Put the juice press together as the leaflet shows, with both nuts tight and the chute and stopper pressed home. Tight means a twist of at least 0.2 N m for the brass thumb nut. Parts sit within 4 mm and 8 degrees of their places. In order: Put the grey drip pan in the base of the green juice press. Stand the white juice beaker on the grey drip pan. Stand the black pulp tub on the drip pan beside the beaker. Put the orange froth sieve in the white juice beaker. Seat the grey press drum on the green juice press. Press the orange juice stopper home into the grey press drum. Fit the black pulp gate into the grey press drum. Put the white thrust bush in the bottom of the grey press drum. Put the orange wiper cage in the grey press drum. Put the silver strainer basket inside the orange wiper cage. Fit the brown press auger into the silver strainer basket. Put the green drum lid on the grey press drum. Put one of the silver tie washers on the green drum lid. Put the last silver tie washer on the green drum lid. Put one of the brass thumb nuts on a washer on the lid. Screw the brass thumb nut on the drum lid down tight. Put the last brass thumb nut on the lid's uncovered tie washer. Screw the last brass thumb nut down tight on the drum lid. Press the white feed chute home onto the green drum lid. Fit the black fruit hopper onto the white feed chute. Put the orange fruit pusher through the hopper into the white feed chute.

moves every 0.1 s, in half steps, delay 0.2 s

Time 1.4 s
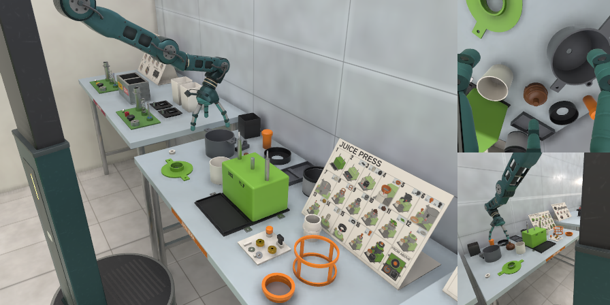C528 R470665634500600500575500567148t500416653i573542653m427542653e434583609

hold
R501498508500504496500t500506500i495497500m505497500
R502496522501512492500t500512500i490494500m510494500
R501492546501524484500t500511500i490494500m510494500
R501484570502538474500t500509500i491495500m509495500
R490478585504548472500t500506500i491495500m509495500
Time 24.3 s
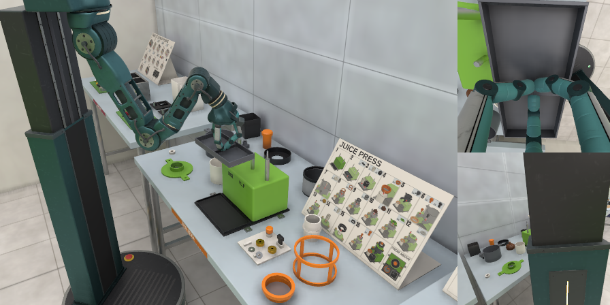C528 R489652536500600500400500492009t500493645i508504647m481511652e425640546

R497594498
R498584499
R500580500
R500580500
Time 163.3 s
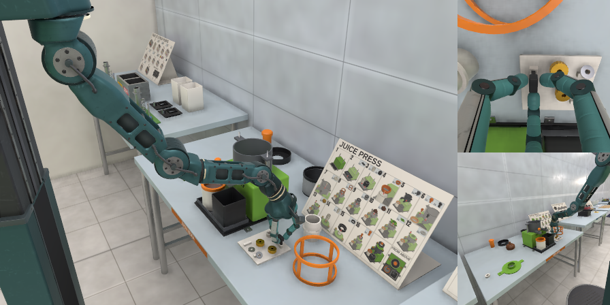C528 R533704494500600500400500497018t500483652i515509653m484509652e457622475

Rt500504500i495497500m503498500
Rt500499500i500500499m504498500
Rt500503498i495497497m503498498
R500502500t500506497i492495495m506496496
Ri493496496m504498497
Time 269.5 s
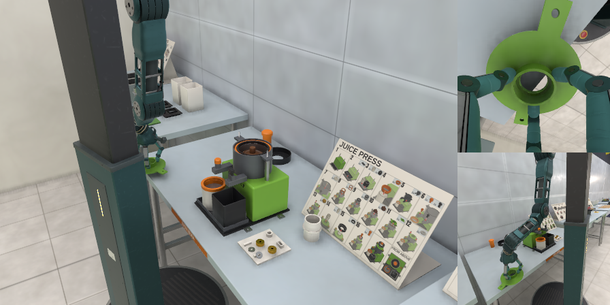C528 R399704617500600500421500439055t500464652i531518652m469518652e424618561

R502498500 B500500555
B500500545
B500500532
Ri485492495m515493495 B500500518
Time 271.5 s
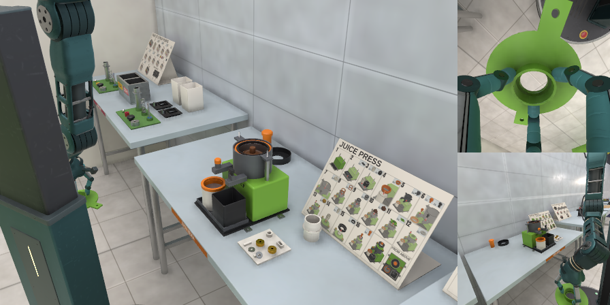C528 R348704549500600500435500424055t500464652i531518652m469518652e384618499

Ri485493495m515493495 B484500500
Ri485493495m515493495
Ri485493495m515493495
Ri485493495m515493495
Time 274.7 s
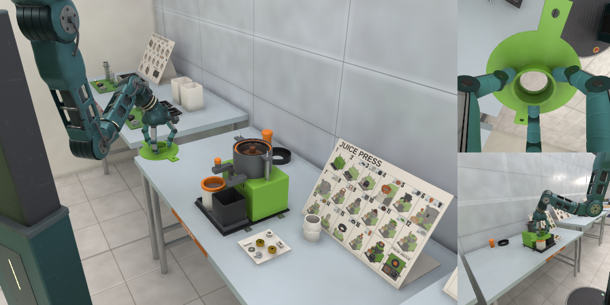C528 R436654563499600500411499455055t500464652i531518652m469518652e400619496

R613460511499508497500i485493495m515494495
R612460507499508497500i485493495m515494495
R613462500501508498500i485493495m515494495
R613466496501508498500i485493495m515494495
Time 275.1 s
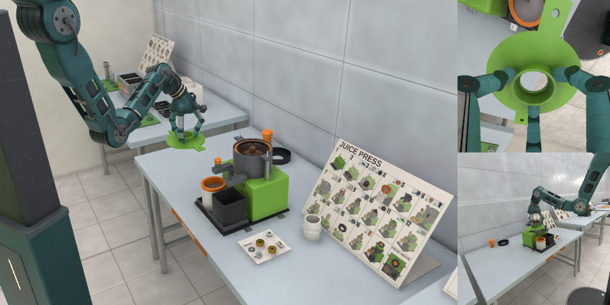C528 R461646565499600499408499461055t500464652i531518652m469518652e412614508

R615468490501508498500i485493495m515494495
R616474484501508498500i485493495m515495495
R613484479501508498500i485493495m515495495
R611496474501508498500i485493495m515495495
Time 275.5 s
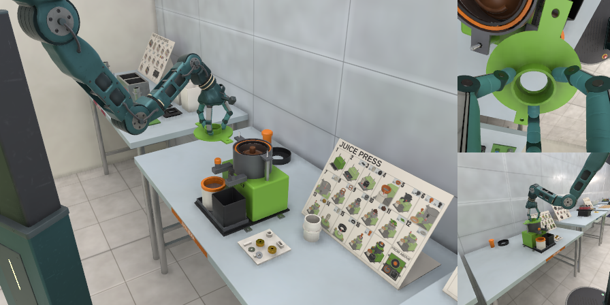C528 R486639564499600500406499466055t500464652i531518652m469518652e427607514

R607510469501506498500i485493495m515494495
R593518470501506498500i484493495m516494495
R566518478t500511496i484493495m516494495
R539512486501504498500i484493495m516494495
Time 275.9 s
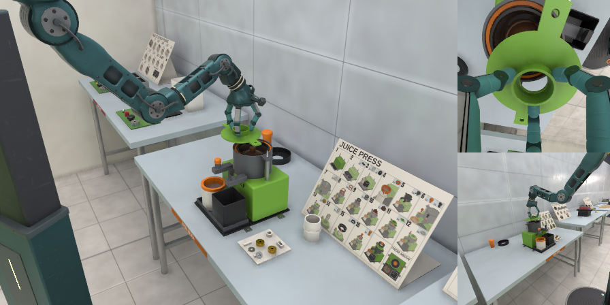C528 R509641557499600500404499471055t500464652i531518652m469518652e441599514

R516506494501502498500i484493495m516494496
Rt500512496i483492494m517494495
Rt500513496i481491493m519493494
Ri481491494m519493494
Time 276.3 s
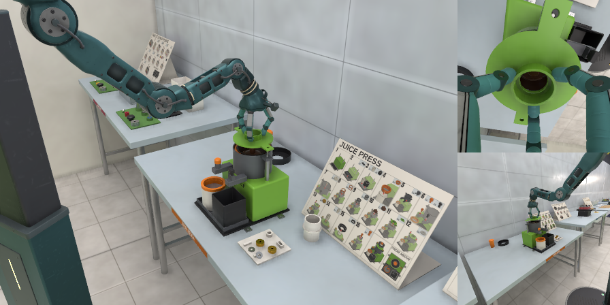C528 R514643555500600500404500473055t500465651i531518652m469518652e444596514

Ri481491494m519493494
Ri482491494m519493494
R499500502i482492494m519493494
R499502502i482492494m518493494
R499502502499500502500i482492494m518493494
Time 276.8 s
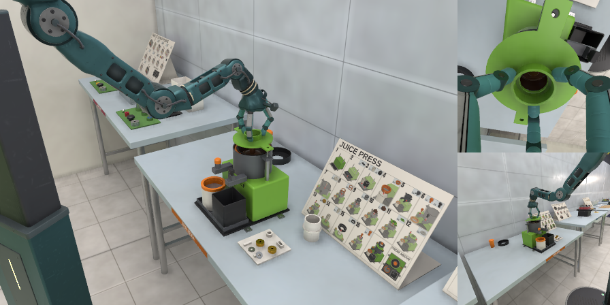C528 R514643556500600500404500473055t500465651i531518652m469518652e443597514

R499504502i482492494m518493494
R500508500i482492494m518493494
R500512500i482492494m518493494
R500516500i482492494m518493494
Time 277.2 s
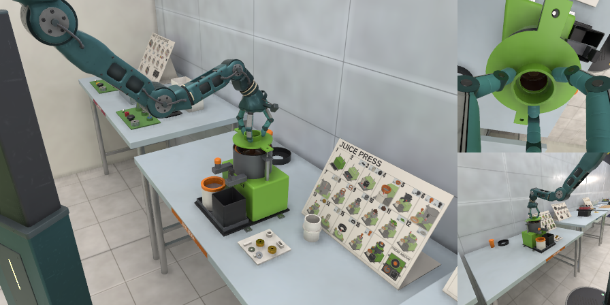C528 R514644556499600500404499473055t500465651i531518652m469518652e444596514

R498520499i482492494m518493494
R498520499i482492494m518494494
R500514500i482492494m518494494
R500510500i482492494m518494494
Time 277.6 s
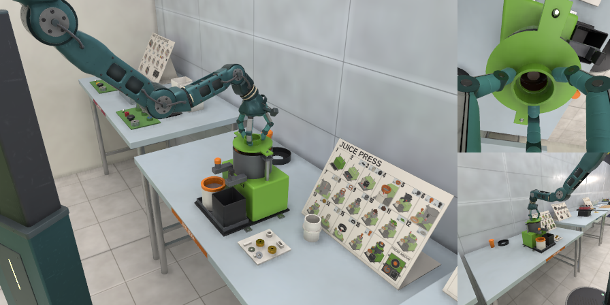C528 R514649556499600500404499473055t500465651i531518652m469518652e443597514

R500506500i482492494m519494494
R500504500i482492493m519494494
Ri482492493m519494494
Ri482492494m519494494
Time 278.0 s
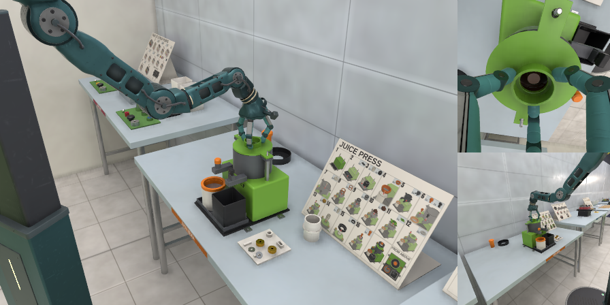C528 R514650556499600500404499473055t500465651i531518652m469518652e443597514

Ri481492494m519493494
Rt500512497i483493495m517494495
Rt500505499i492497498m508497498
Rt500499500i500500499m499500500
R498500499i501500500
Rt500498500i501501500m499501500
Rt500498500i501501500m498501500
Rt500496500i503502500m497502500
Rt500494500i505503500m495503500
hold
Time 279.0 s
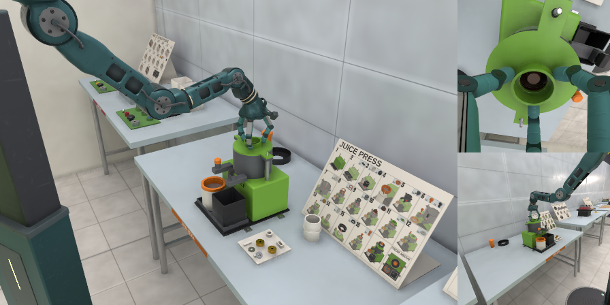C528 R514650556499600500404499473062t500461652i534520652m466520652e443597514

hold
hold
hold
R500490500
R500480500t500500501
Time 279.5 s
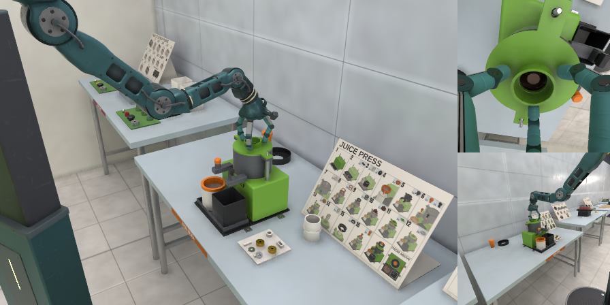C528 R514650556499600500404499473071t500456652i538522652m462522652e443597514

R500476500
R500478500
R500486500
hold
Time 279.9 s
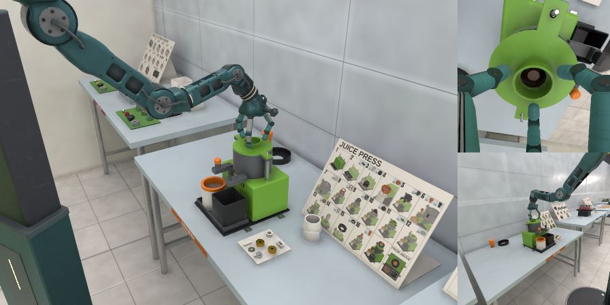C528 R514646556499600500404499473071t500456653i538522652m462522652e443597514

hold
hold
Rt500497500i502501501m498501501
Rt500488503i510506503m489506503
Rt500474503i523513503m477513503
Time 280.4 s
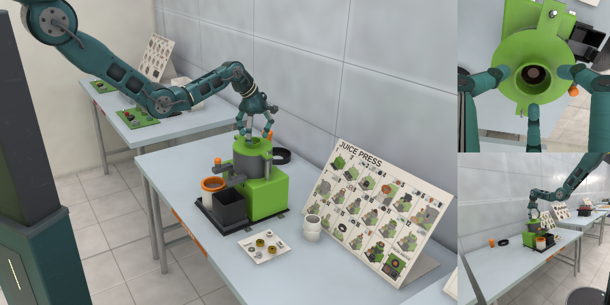C528 R514645556499600500404499473072t500456653i538522652m462522652e444596514

Rt500468500i530517500m470517500
Rt500474497i526515497m475515497
Rt500484497i515509497
Rt500491498
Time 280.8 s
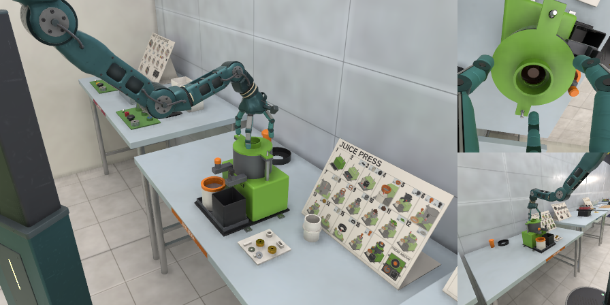C528 R514645556499600500404499473137t500423654i567539654m433538654e444596514

Rt500495499
hold
Rt500501500
R500494500t500512500i495497500m505497500
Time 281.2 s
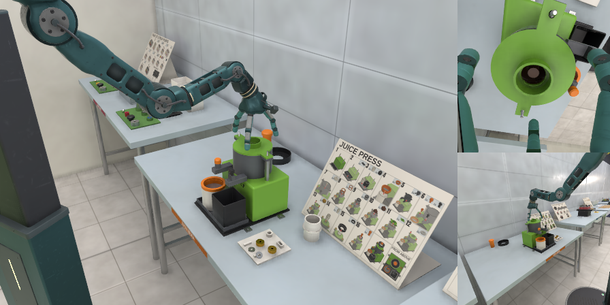C528 R514645556499600500404499473148t500414652i573542652m427542652e444596514

R500486500t500514500i490494500m510494500
R500478500t500512500i490494500m510494500
R500476500t500507500i491495500m510494500
R500482500t500505500i490495500m510494500
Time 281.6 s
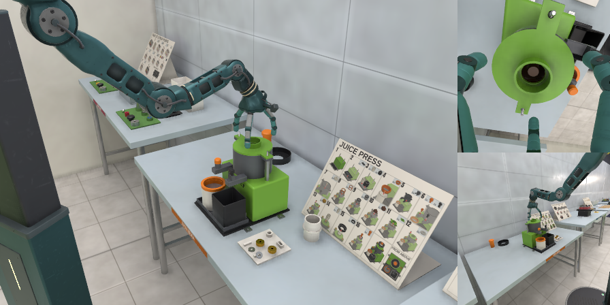C528 R514643556499600500404499473130t500428652i564537653m436537653e444596514

R500490500t500504500i490494500m510494500
Rt500505500i490495500m510494500
Rt500507500i490494500m510494500
Rt500508500i490494500m510494500
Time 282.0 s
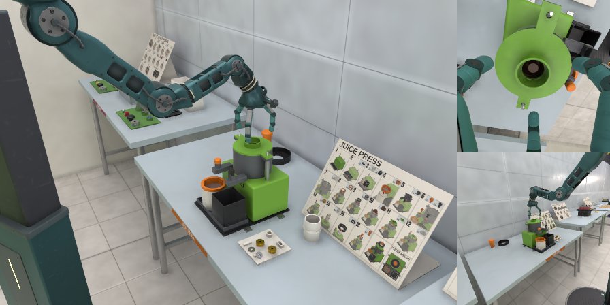C528 R514640556499600500404499473109t500434653i553531653m448530653e444596514

Rt500508500i491495500m504498500
Rt500508500i496498500m504498500
Rt500508500i497498500 B500500499
Rt500504500i499499500m501499500 B500500491
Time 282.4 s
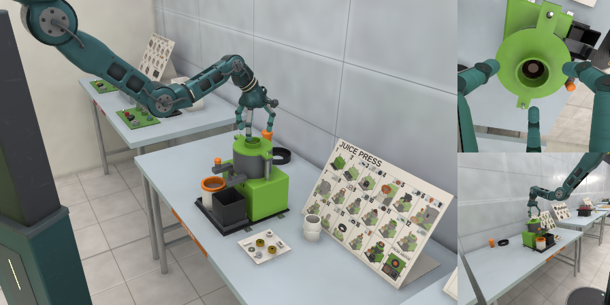C528 R514640556499600500404499473089t500444653i543525653m456526653e444596514

Rt500506499i488493498m513493498 B500500478
R503500499t500502500i499500500m501499500 B500500464
R503500497t500506499i494497499m506496499 B500500453
Rt500501501i505503501m495503501 B500500443
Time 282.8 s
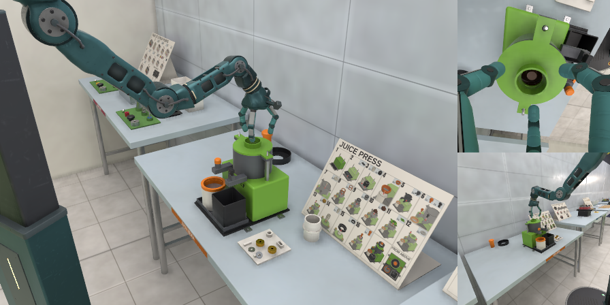C528 R519640548499600500402499478073t500450652i537521652m463521652e447596511

R501500496t500501500i504502500 B500500435
B500500429
Rm498501500 B500500425
B500500425
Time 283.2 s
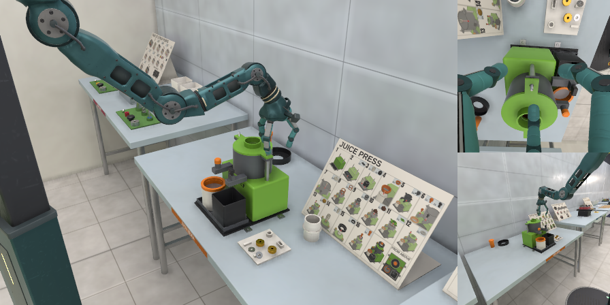C528 R533640521499600500400499497079t500452652i541524652m459524653e455596498

B500500427
B500500432
B500500439
B500500448
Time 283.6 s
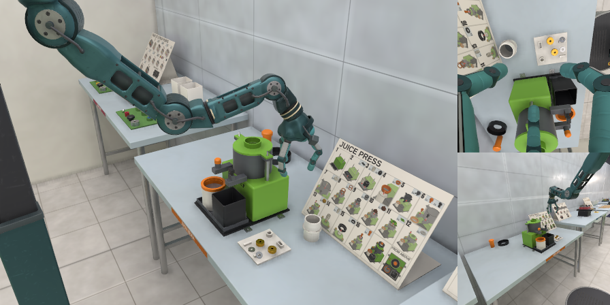C528 R542640487499600500402499519080t500452652i542524652m458524653e461596482

B500500459
R498500502 B500500471
R499500504 B500500485
R501500506 B503500491
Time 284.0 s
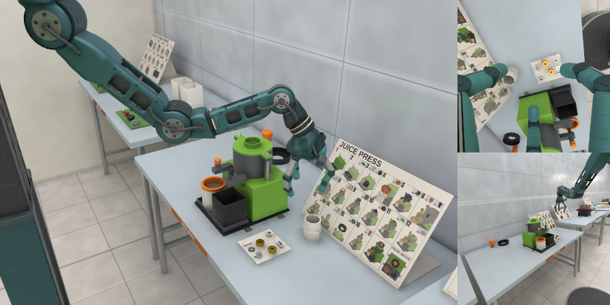C528 R544640466499600501405499532080t500452652i542524652m458524653e463596472

B512500483
R502500500 B524499466
B535498450
B541498441
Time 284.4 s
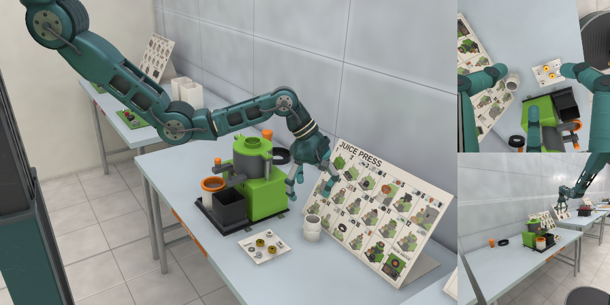C528 R547639459500600500407500537080t500452652i542524652m458524653e468596469

R508506498 B544498438
B542498440
B536498448
B526499462
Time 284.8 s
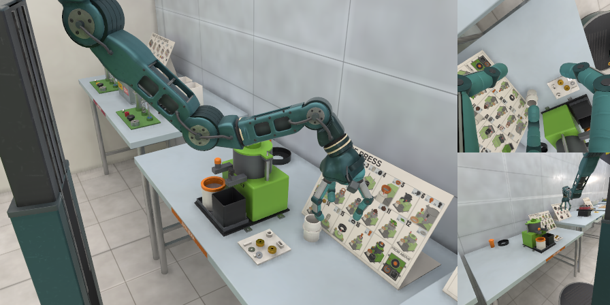C528 R563641436499600500416499554080t500452652i542524652m458524653e485596460

R494496501 B514500481
hold
R496496505
hold
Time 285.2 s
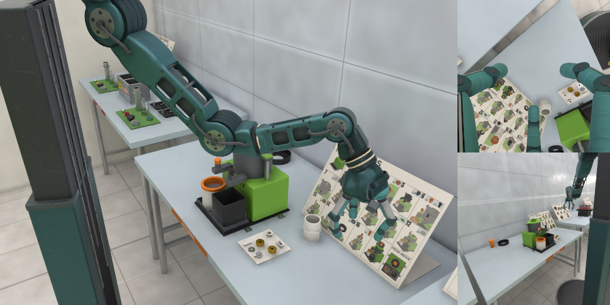C528 R567641425499600501420499560080t500452652i542524652m458524653e491596456

hold
hold
hold
R500500500
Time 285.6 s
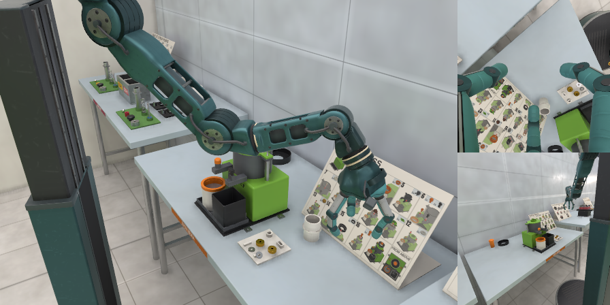C528 R566640426499600501420499560080t500452652i542524652m458524653e491596456

hold
hold
R499500503
R496508514500498500500
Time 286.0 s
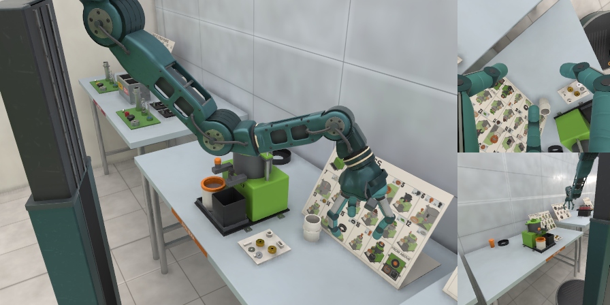C528 R566640426499600501420499560080t500452652i542524652m458524653e491596456

R490520531500494500500
R477536557500490500500
R468546578500486500500
R460554589500484500500
